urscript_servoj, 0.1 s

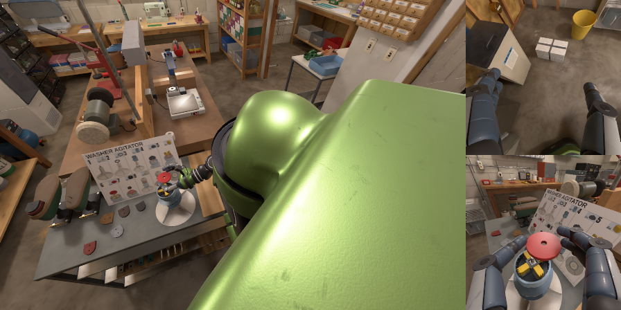R joints 44 -10 117 76 -100 18, 501 -328 272, 96 17 -24, 21 -97 15, 50, tips 0 -35 145, 12 29 146, -12 35 146. L joints 85 -7 108 45 -85 47, 224 659 120, 24 63 -74, 83 -52 -18, 126, tips 0 75 145, 12 -74 147, -12 -74 147. Torso joints 707. Base. Head -66 50. Camera 63 -70 909, 26 -59 -76, -91 -41 0
servoj([0.7679, -0.1826, 2.0488, 1.3239, -1.7408, 0.3063]) # right
rq_move(154) # right
set_thumb([0.000, -0.035, 0.145]) # right
set_index([0.012, 0.029, 0.146]) # right
set_middle([-0.012, 0.035, 0.146]) # right
servoj([1.4789, -0.1218, 1.8773, 0.7814, -1.4857, 0.8159]) # left
rq_move(0) # left
set_thumb([0.000, 0.075, 0.145]) # left
set_index([0.012, -0.074, 0.147]) # left
set_middle([-0.012, -0.074, 0.147]) # left
set_torso([0.707])
set_base([0.000, 0.000, 0.0000])
set_head([-1.1484, 0.8707])

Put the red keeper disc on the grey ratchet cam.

servoj([0.7266, -0.1971, 2.0534, 1.3297, -1.7426, 0.2940]) # right
rq_move(183) # right
set_thumb([0.000, -0.032, 0.145]) # right
set_middle([-0.012, 0.030, 0.146]) # right
set_base([0.000, 0.000, 0.0003])
